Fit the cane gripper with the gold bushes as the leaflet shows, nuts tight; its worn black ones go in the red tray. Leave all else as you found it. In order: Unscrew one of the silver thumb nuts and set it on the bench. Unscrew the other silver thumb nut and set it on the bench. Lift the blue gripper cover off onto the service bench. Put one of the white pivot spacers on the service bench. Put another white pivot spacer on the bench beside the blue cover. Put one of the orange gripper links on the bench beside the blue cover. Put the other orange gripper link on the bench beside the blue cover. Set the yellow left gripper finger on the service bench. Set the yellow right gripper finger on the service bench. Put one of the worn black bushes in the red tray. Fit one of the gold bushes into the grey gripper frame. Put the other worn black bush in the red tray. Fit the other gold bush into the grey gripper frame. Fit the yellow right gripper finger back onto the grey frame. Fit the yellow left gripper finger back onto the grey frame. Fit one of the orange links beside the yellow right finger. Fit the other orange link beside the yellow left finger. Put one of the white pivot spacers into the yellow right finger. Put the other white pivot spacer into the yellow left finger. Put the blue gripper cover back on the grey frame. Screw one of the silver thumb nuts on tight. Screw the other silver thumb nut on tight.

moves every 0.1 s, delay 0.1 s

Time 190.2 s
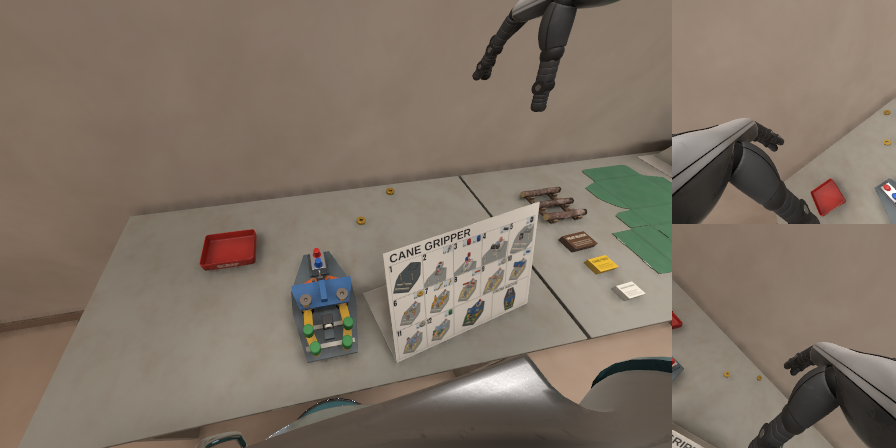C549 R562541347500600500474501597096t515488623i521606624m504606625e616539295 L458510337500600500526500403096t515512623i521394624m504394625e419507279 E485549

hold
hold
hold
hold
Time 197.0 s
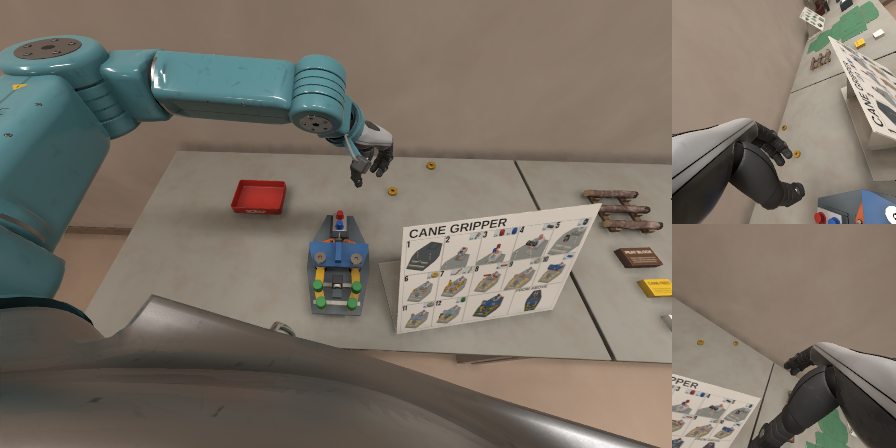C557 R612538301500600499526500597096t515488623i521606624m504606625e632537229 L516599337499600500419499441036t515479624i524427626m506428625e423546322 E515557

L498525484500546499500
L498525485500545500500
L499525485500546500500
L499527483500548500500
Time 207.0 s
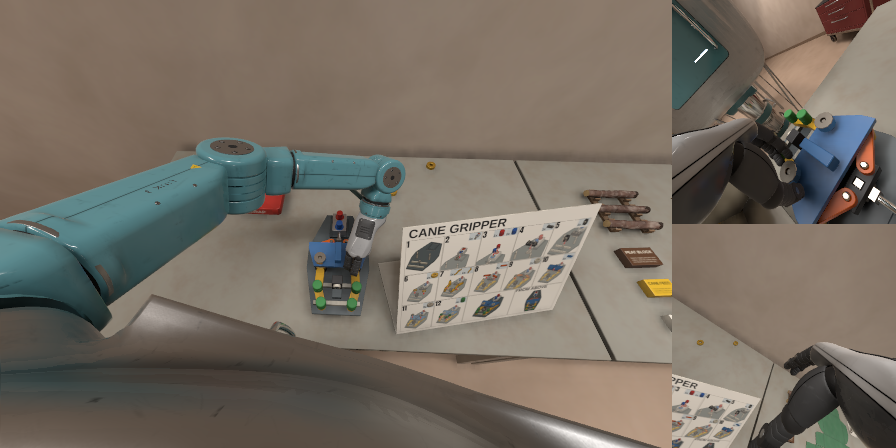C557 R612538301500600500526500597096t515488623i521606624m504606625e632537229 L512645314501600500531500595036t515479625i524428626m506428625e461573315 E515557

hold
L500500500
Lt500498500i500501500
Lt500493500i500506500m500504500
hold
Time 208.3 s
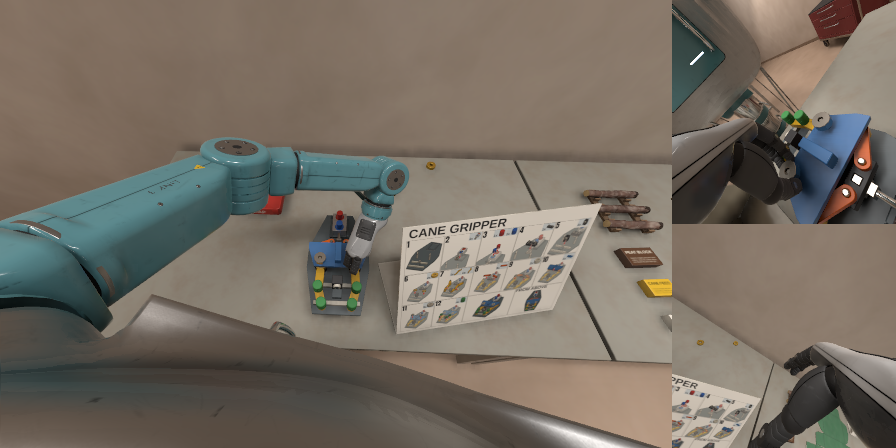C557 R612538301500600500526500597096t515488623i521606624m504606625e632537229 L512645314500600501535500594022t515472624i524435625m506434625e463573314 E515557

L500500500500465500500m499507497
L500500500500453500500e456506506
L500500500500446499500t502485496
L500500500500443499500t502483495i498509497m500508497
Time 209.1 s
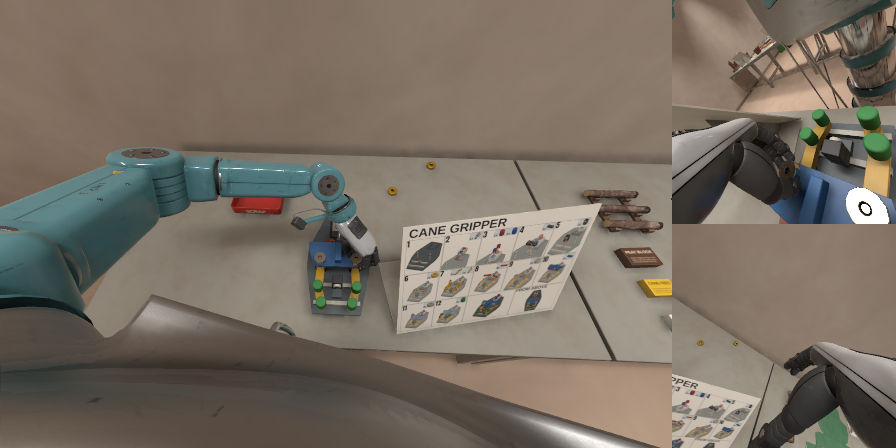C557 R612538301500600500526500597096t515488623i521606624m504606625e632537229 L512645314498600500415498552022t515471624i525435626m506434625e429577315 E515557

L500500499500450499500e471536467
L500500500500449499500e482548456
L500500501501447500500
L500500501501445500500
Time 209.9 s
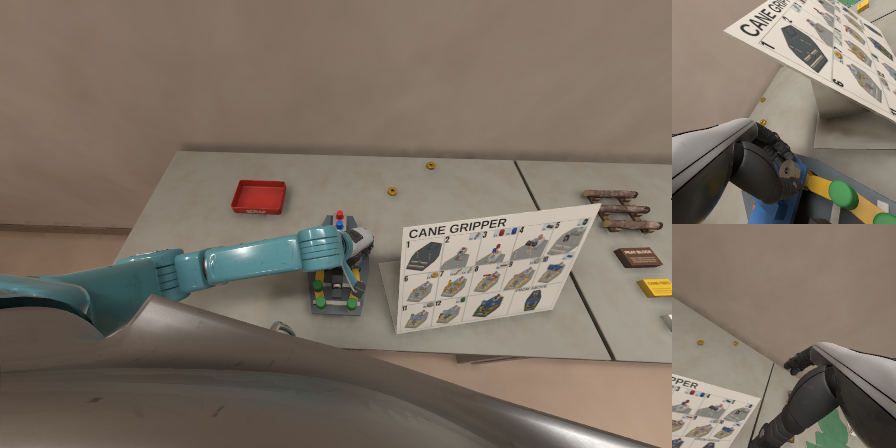C557 R612538301500600500526500597096t515488623i521606624m504606625e632537229 L512645314500600499447499415022t515471624i525436626m506434625e424605286 E515557

L499500501501446501500
L499500501501456501500e544509481
L499500501501467501500
L498500501501482501500
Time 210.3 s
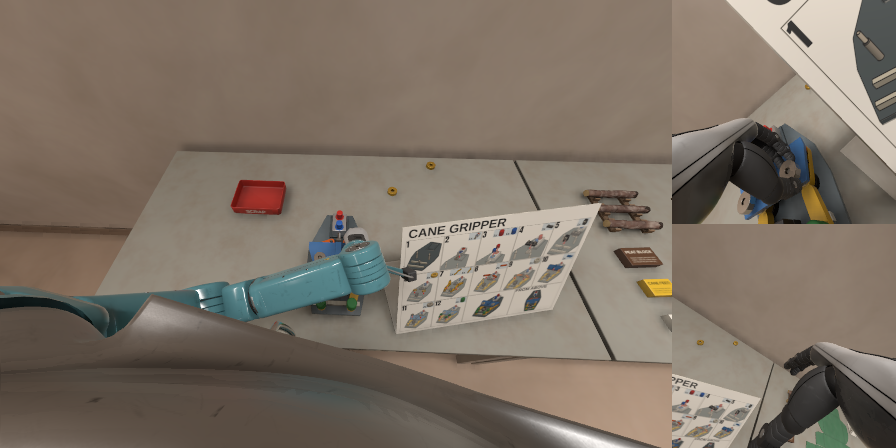C557 R612538301500600500526500597096t515488623i521606624m504606625e632537229 L512645314500600500515500401022t515472625i525436626m506434625e444613274 E515557

L498500501500494500500
hold
hold
L499500501500502501500t501484496i498508498m500506498
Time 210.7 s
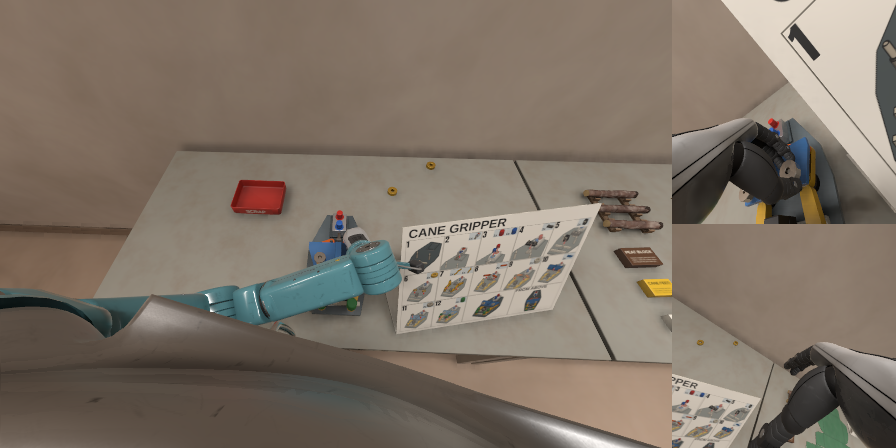C557 R612538301500600500526500597096t515488623i521606624m504606625e632537229 L512645314501600500526500403022t515472625i525436626m506434625e449613272 E515557

L499500501500505501500t500495499i499503499m500502499
L499498500500516500500t500501500i500499500m500499500
L499497500500528500500t500501500i500499500m500498500
L499495500500541500500t499501500i500498500m500498500e459492521
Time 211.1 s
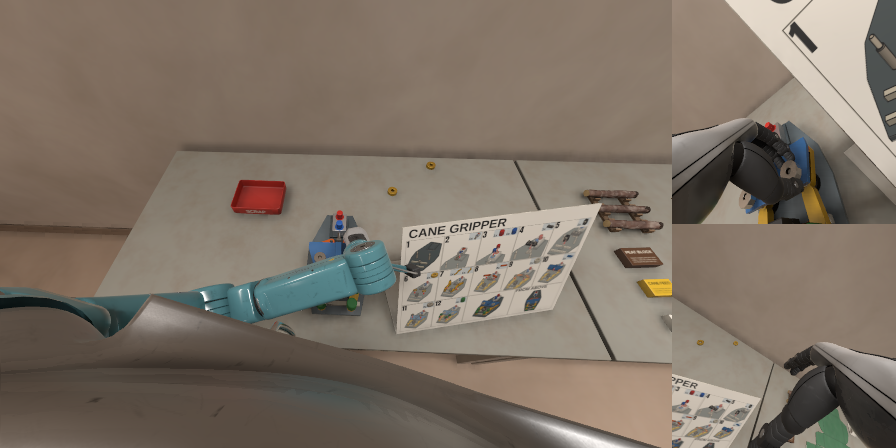C557 R612538301500600500526500597096t515488623i521606624m504606625e632537229 L512644314500600500512500401025t517474625i525434626m506434625e446613273 E515557

L500494500500551500500t499501500i500498500m500497500e451485529
L500495500500556500500t499504499i500494499m500495500e450478532
L501497499499558499500t499505499m500496500e454472534
L501498498499558499500t499503500i499496500m500498500
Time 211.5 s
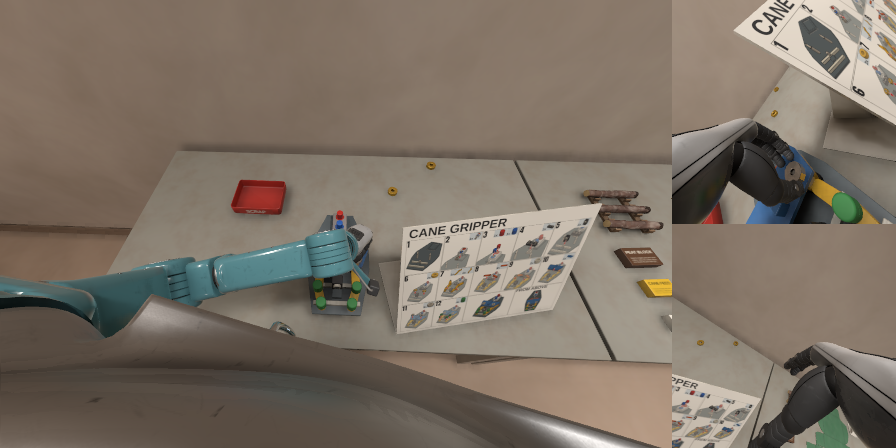C557 R612538301500600500526500597096t515488623i521606624m504606625e632537229 L512643314499600500444500417032t515477625i525430625m506429625e429607283 E515557

L500498498499558499500t500501500
L499499499499557499500t500499500i499500500
L500499500499555499500
L500498500499553499500
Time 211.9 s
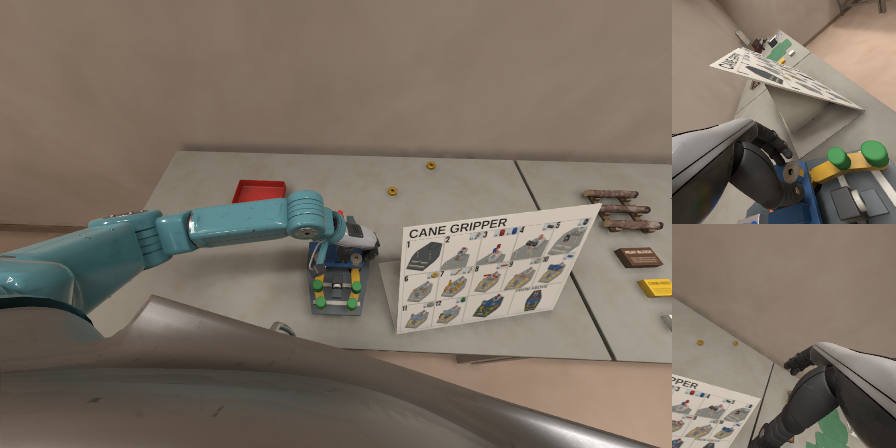C557 R612538301500600500526500597096t515488623i521606624m504606625e632537229 L512643314498600501401498484036t515479624i524428625m506428625e418593298 E515557

L500498500499552499500
L501498500499554499500
L501499500498556499500
L501499500498557499500
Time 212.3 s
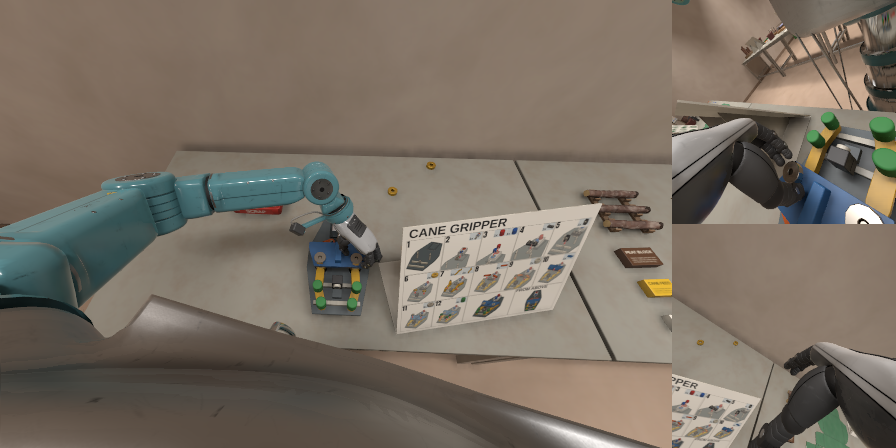C557 R612538301500600500526500597096t515488623i521606624m504606625e632537229 L512642314498600501418498557035t515478624i524428625m506428625e425584309 E515557

L501500499499557499500
L501502499499556499500
L500504500499554500500
L500504500500546500500
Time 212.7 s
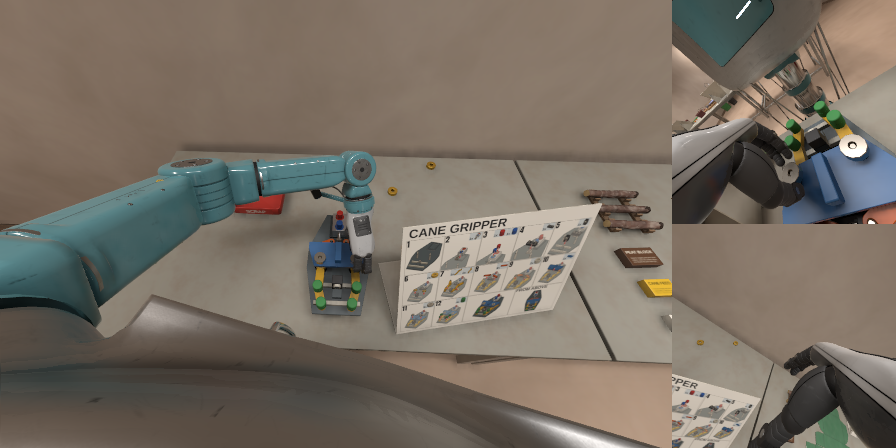C557 R612538301500600500526500597096t515488623i521606624m504606625e632537229 L512643314500600500484500599035t515478624i524428625m506428625e446580314 E515557

L501503500500536500500
L500502500500523500500
hold
hold
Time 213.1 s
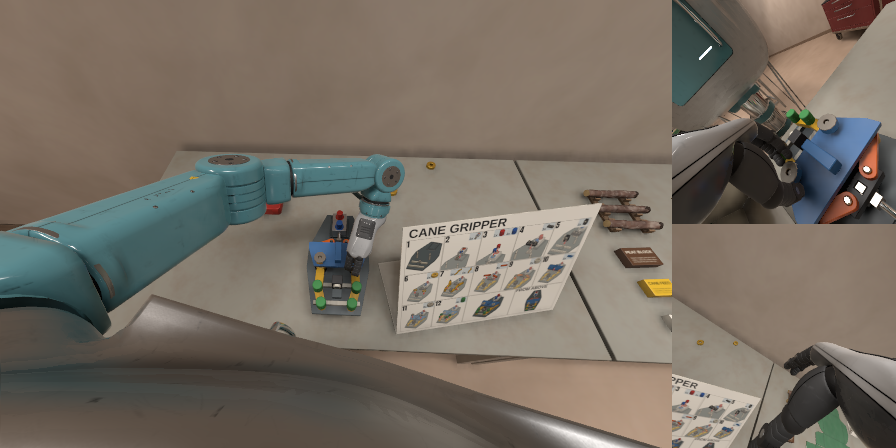C557 R612538301500600500526500597096t515488623i521606624m504606625e632537229 L512644314499600500529500596035t515478624i524428625m506428625e460578313 E515557

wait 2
Lt500496500i500503500m500504500
Lt500495500i500504500m500505500
Lt500495500i500504500m500505500
Lt500495500i500504500m500505500
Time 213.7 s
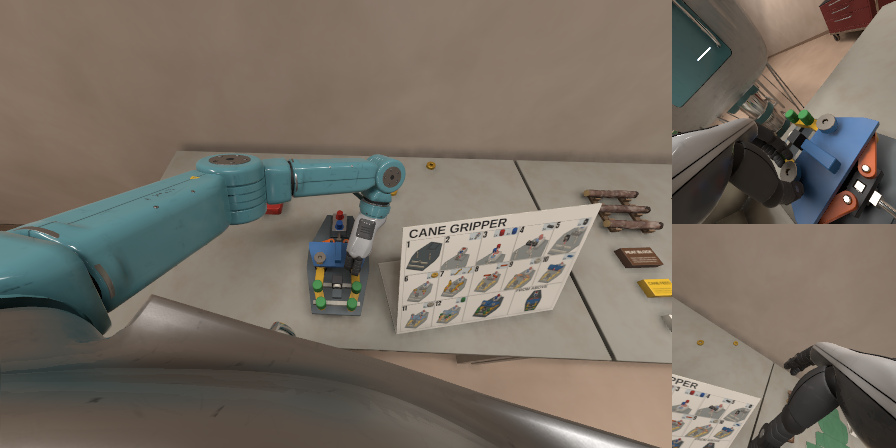C557 R612538301500600500526500597096t515488623i521606624m504606625e632537229 L512644314499600500529500596030t515476624i524431625m506431625e461578312 E515557

Lt500501500i500504500m500505500
Li500504500m501500500
Li500504500
Li500502500m500499499
Lt500492498i500502499m499505498
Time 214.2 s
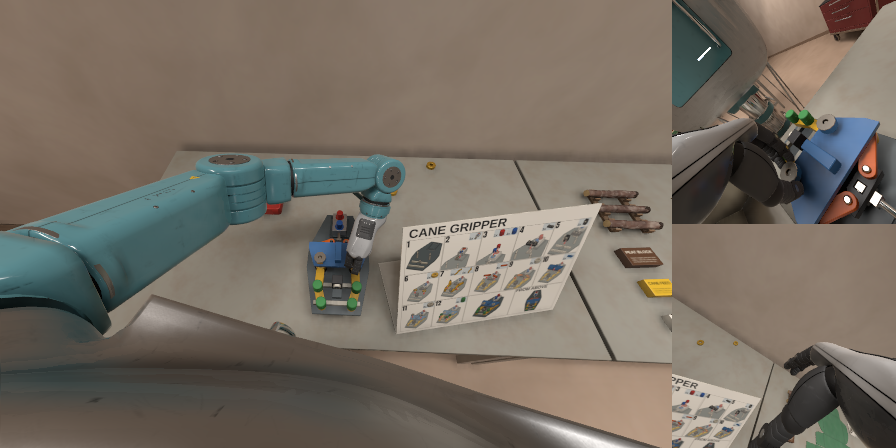C557 R612538301500600500526500597096t515488623i521606624m504606625e632537229 L512644314499600500529500596027t515476625i524436626m507433626e461578313 E515557

Lt501487497i499504498m499508498
L501501500500497500500t501489498i499504499m500506499
L501500500500485500500t501489498i499505499m500506498
L500500500500471499500t501487497i499506498m500507497e475504504
L500501500500458499500t500486496i499507498m500508497
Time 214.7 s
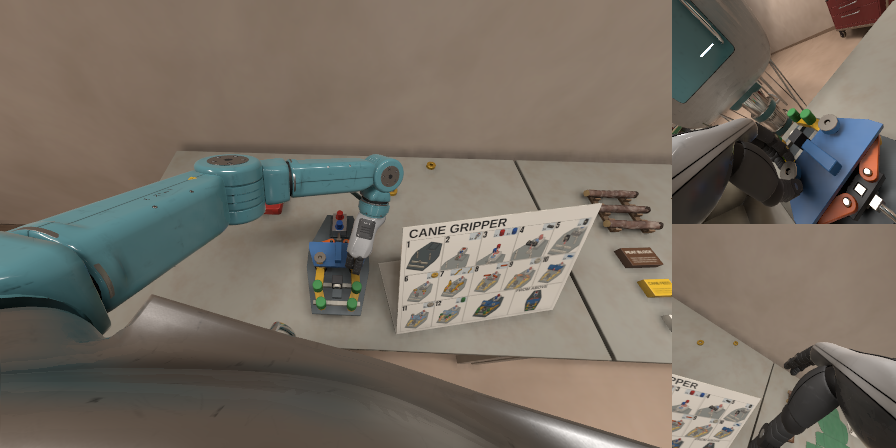C557 R612538301500600500526500597096t515488623i521606624m504606625e632537229 L512644314499600500520500598023t516474624i524436625m506435625e459578313 E515557

L500500500500449500500t501484496m500509497
L500500500500445500500t501482495i499508498m499510497
L500500501500443500500t501481494m499511496e446510492
L500500501500443500500
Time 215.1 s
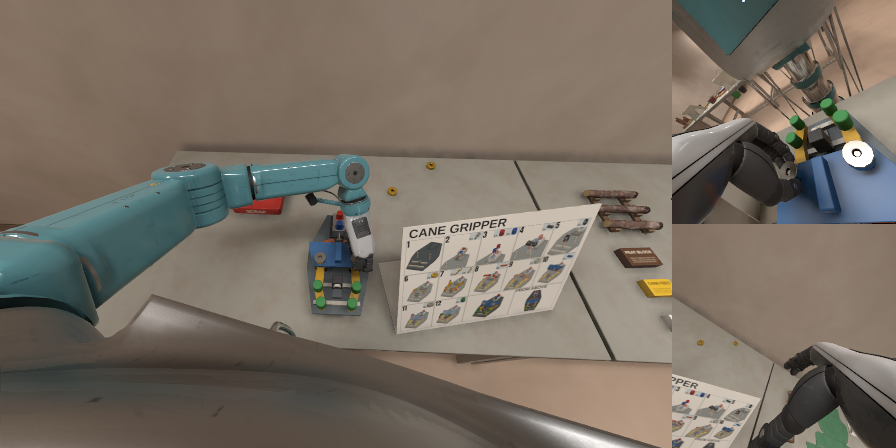C557 R612538301500600500526500597096t515488623i521606624m504606625e632537229 L512645314499600500453499589022t515473624i524436625m507435625e440583312 E515557

L500501501500443499500t502482495
L500500500500445499500i498509497e463520473
L500500500500445499500e474531463
L499501500500444500500
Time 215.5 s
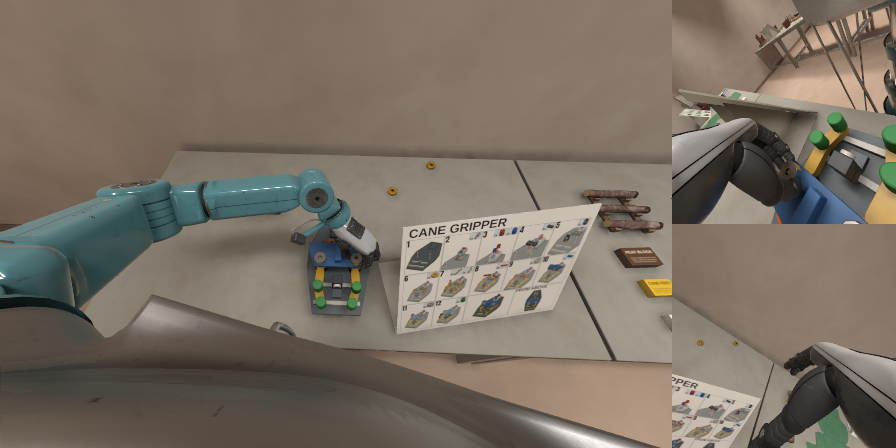C557 R612538301500600500526500597096t515488623i521606624m504606625e632537229 L512644314499600500404499527022t515473624i524436625m506435625e421587305 E515557

L499500500501443500500e498535459
L499500501501443500500
L499500501501443500500
L499500501501442501500
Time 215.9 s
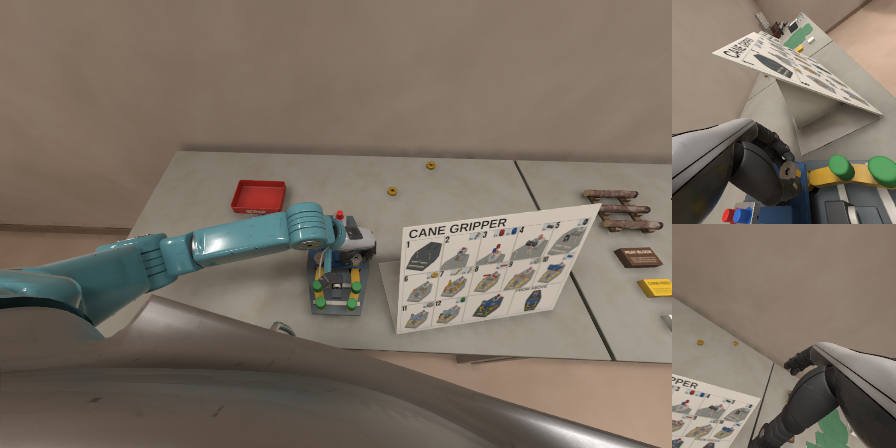C557 R612538301500600500526501597096t515488623i521606624m504606625e632537229 L512644314500600499414500448022t515473624i524436625m506435625e420602289 E515557

L499500501501442501500e545526463
L499500500500444501500e549517473
L499500500500448501500
L499500500501457501500
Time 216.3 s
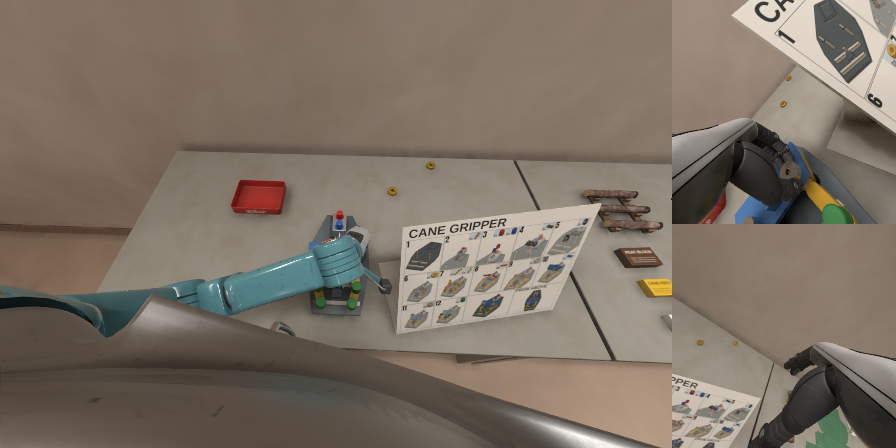C557 R612538301500600500526500597096t515488623i521606624m504606625e632537229 L512644314501600500480500402022t516473624i524436625m506435625e437613274 E515557

L499500499501468501500e532501489
L499500499500483501500
hold
Lt500482495
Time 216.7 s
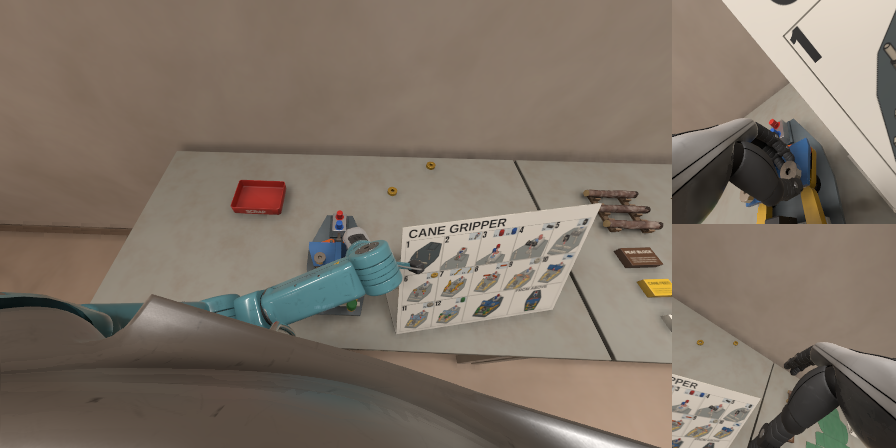C557 R612538301500600500526500597096t515488623i521606624m504606625e632537229 L512644314500600500527500404022t516473624i524436625m506435625e450614268 E515557

hold
Li498508498m500510496
L499500499500502500500t500492498i499504499m500505498
L499500500500503500500t500501500i501500500m499500500
L499499500500511500500i500499500m500499500
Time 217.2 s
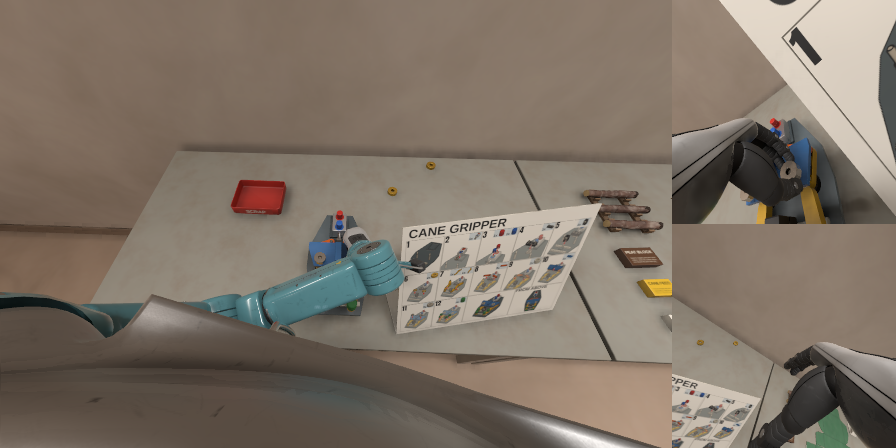C557 R612538301500600500526500597096t515488623i521606624m504606625e632537229 L512644314500600500528500404022t516473624i524436625m506435625e451614268 E515557

L499498499500523500500t500501500i500498500m500498500
L500496500500536500500t499501500i499498500m500498500
L500494500499547500500t500503500i500497500m500497500e455491524
L501495500499553500500t499504500i500495500m500495500e451484531
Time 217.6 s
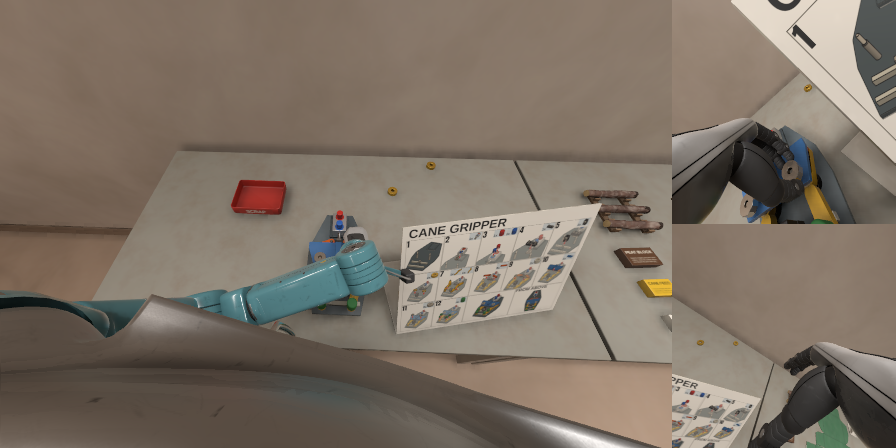C557 R612538301500600500526500597096t515488623i521606624m504606625e632537229 L512644314500600501506501400027t517475624i524433625m506433625e442614272 E515557

L500497499500556500500t499503500e452477535
L500498499500557500500t499501500
L500499499499557499500
L500499500499557499500
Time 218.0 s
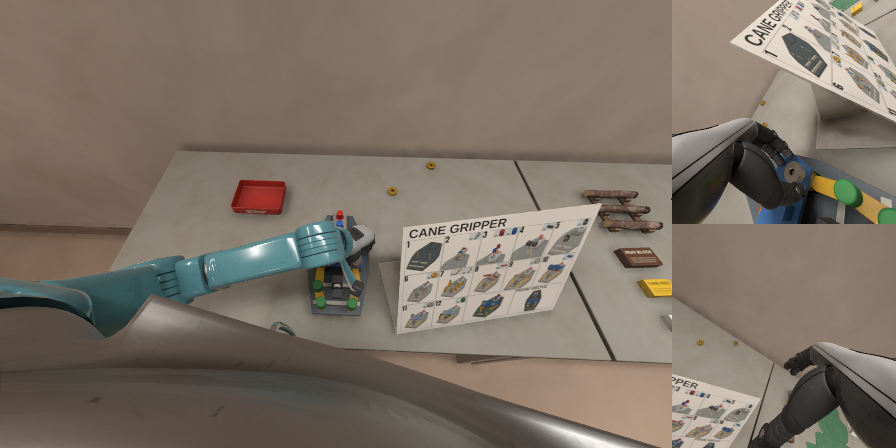C557 R612538301500600500526500597096t515488623i521606624m504606625e632537229 L512642314499600501428500431035t516479624i524429625m506428626e423605286 E515557

L500499500499557499500
L500499501499556499500
L500499501499556499500
L501499501499556500500
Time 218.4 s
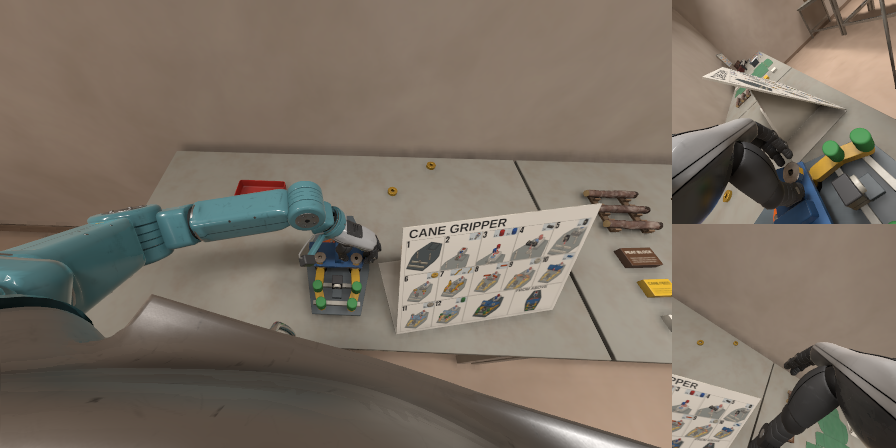C557 R612538301500600500526500597096t515488623i521606624m504606625e632537229 L512642314499600501400499506035t515479624i524428625m506428626e419591302 E515557

L501499501499557500500
L501499500499557500500
L501500499499557500500
L502502499499556500500
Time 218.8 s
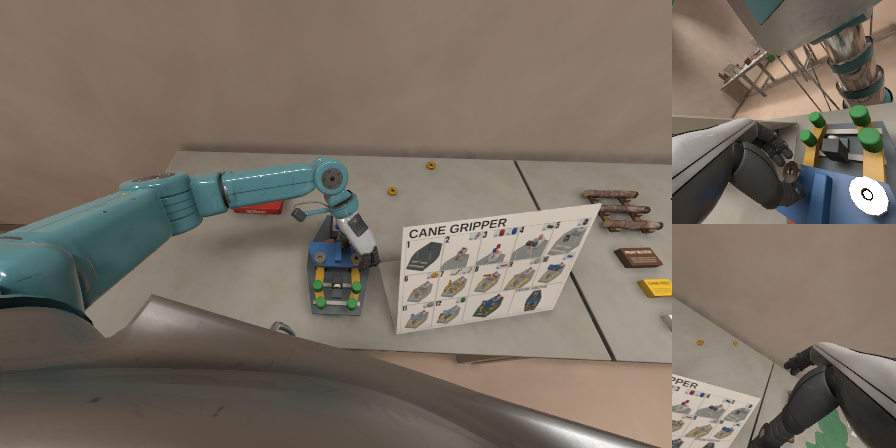C557 R612538301500600500526500597096t515488623i521606624m504606625e632537229 L512643314500600501436499576035t515479624i524428625m506428626e433584311 E515557

L501504500499554500500
L501504500500547500500
L501503500500538501500
L500502500500524501500
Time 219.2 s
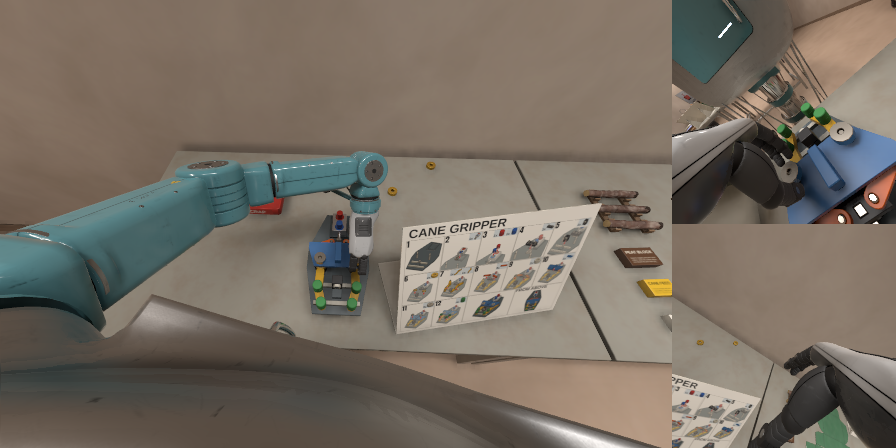C557 R612538301500600500526500597096t515488623i521606624m504606625e632537229 L512644314501600500498500600035t515479624i524428625m506428626e454580313 E515557

L500501500500510500500
hold
hold
hold
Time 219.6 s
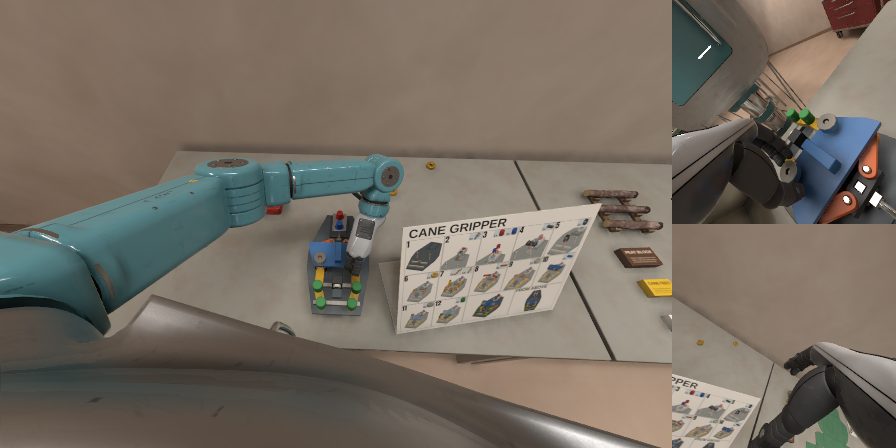C557 R612538301500600500526500597096t515488623i521606624m504606625e632537229 L512645314500600500527500596035t515479624i524428625m506428626e460579312 E515557

Lt500496500i500504500m501504500
Lt500494500i500505500m501505500
Li500505500m500505500
Lt500495500i500505500m500506500
Lt500501500i500505500m500506500
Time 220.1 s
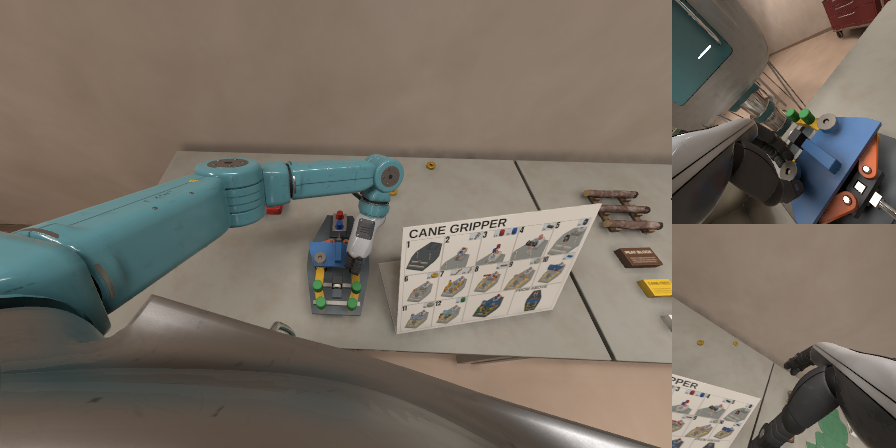C557 R612538301500600500526500597096t515488623i521606624m504606625e632537229 L512645314500600500527500596027t515475625i524433625m507433626e460579312 E515557

Li500506500m500501500
Lt500493498i499502499m500503498
Lt501484496i499504498m499506497
Lt501480495i498506498m499508497
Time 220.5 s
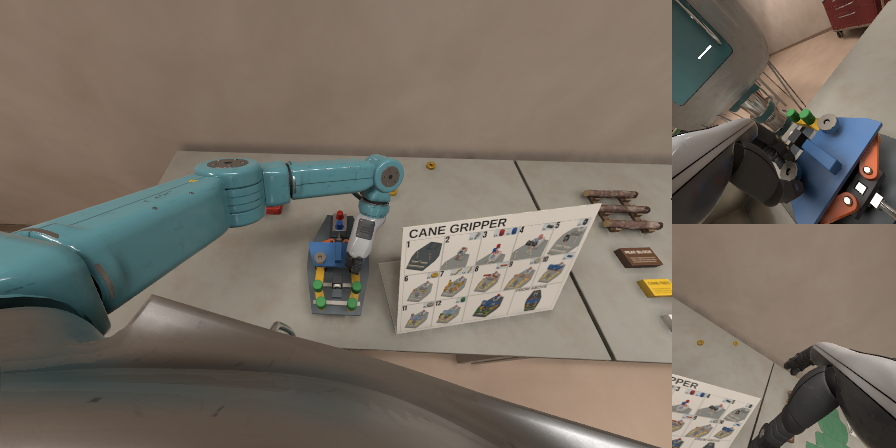C557 R612538301500600500526500597096t515488623i521606624m504606625e632537229 L512645314500600500527500596024t515474624i524436626m507435626e460579312 E515557

Lt501485496i499506498m500507497
L500500499500497500500m500507497
L500500499500486500500i499507498
L500500500500473500500
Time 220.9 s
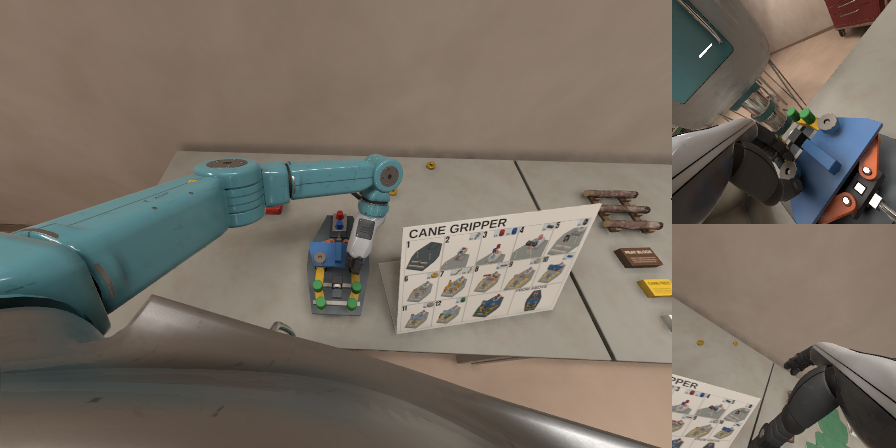C557 R612538301500600500526500597096t515488623i521606624m504606625e632537229 L512645314500600500523500597023t515473624i524436625m507435625e459579312 E515557

L500500500500460500500
L500500500500451500500e453511499
L500500500500446500500t502484496m500508497
L500500500500444500500t502482495i499508498m500509497
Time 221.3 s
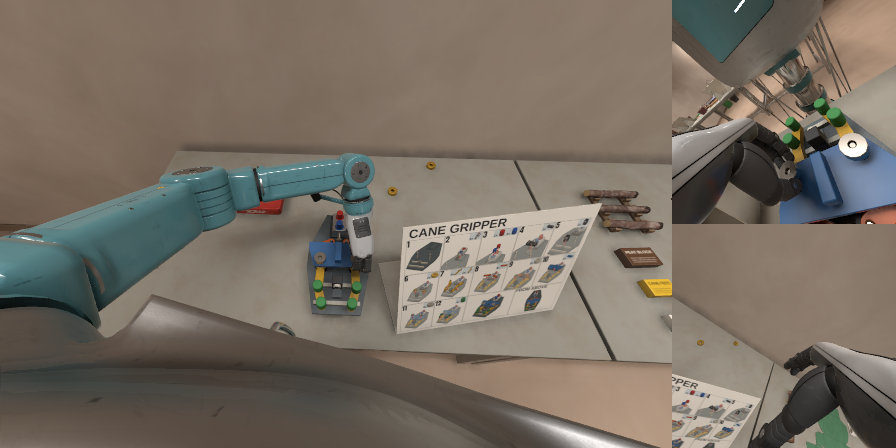C557 R612538301500600500526500597096t515488623i521606624m504606625e632537229 L512645314500600501472499596022t515473624i524436625m506435625e446583312 E515557

L500500500500443499500t502481494i498509497m499510496
L500500500500444499500
L500500500500445499500
L500500500500446499500e474521471
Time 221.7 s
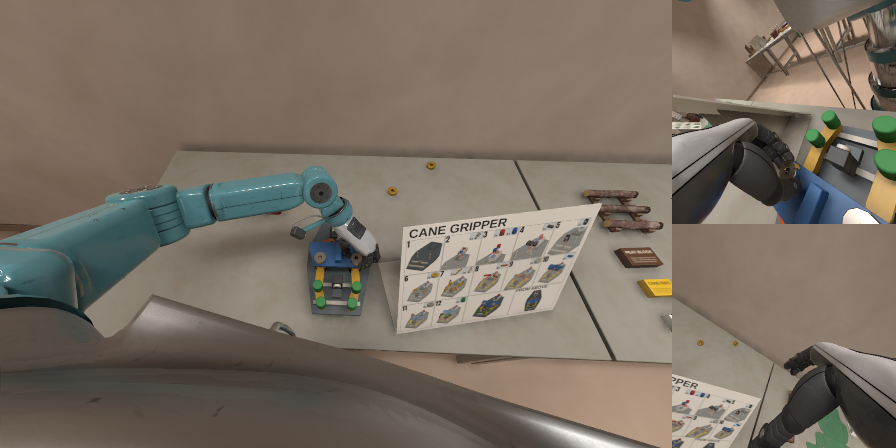C557 R612538301500600500526500597096t515488623i521606624m504606625e632537229 L512644314499600501407499537022t515472624i524435625m506435625e425588306 E515557

L500500500500445500500
L500500500500444500500
L500500500500443500500e511535458
L500500501500443500500
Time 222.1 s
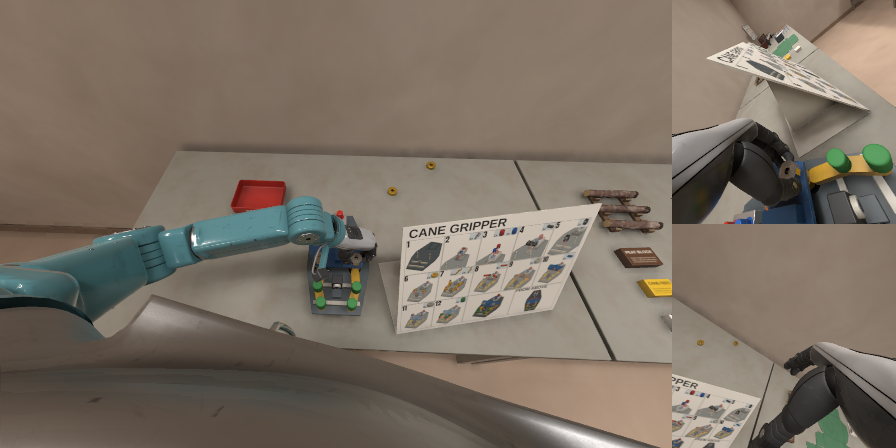C557 R612538301500600500526500597096t515488623i521606624m504606625e632537229 L512645314499600500405499469022t515472624i524435625m506435625e418598293 E515557

L500500501501443500500
L500500501501443501500
L499500500500444501500e549517473
L499500500500448501500
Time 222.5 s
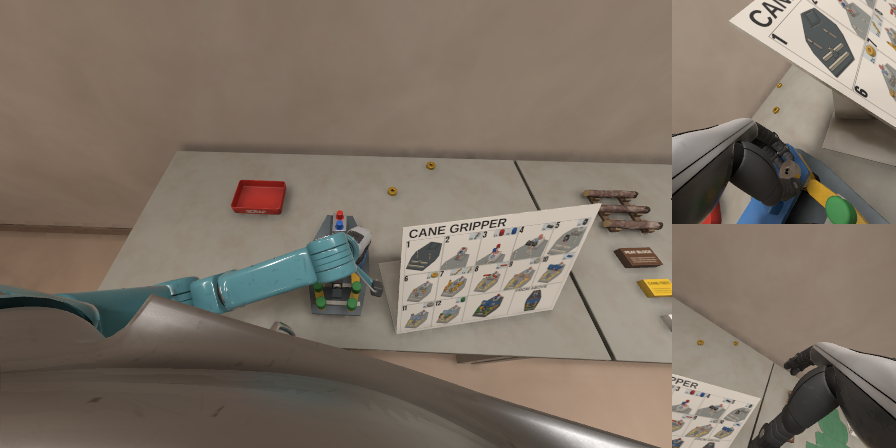C557 R612538301500600500526500597096t515488623i521606624m504606625e632537229 L512645314500600499468500405022t516472624i524435625m506435625e432611276 E515557

L499500500501457501500
L499499500501468501500
L499500500500482501500
hold
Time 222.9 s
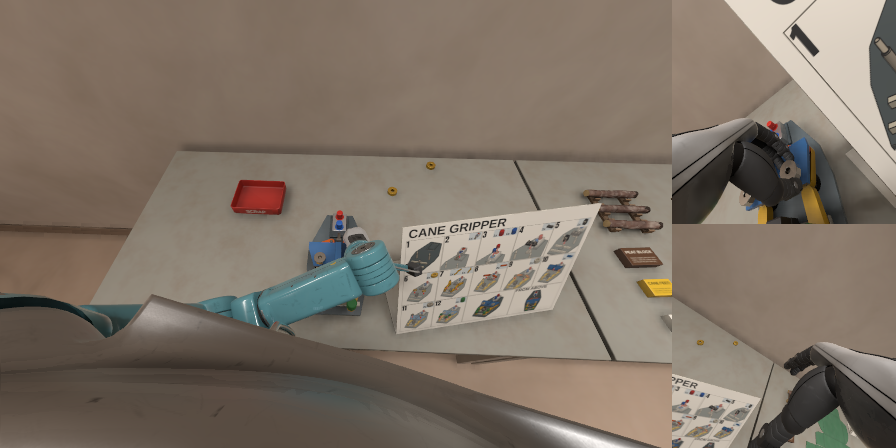C557 R612538301500600500526500597096t515488623i521606624m504606625e632537229 L512644314500600500524500403022t516472624i524435625m506435625e449614268 E515557

hold
L499500500500502500500t500486496i499507498m500507498
L499499500500506500500t500495499i500502499m500502499
L499498500500516500500t500501500i500499500m500499500e483499509
